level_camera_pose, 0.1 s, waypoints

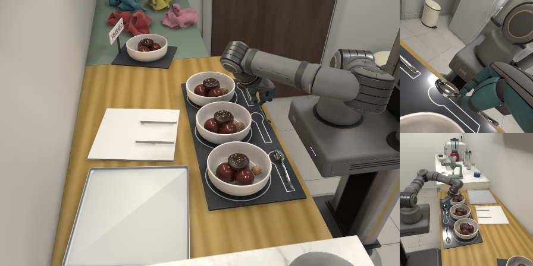R 175 612 874, -8 98 17, 97 4 24, 0, tips 13 32 104, 13 48 105, 5 37 60. Base. Camera 697, 0 64 77, 100 0 0
R544653469492598517597504524000t500500500i500500500m500500500 B500500500

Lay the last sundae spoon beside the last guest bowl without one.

R548664469494598517599504510000i500499499m500500501 B500499500
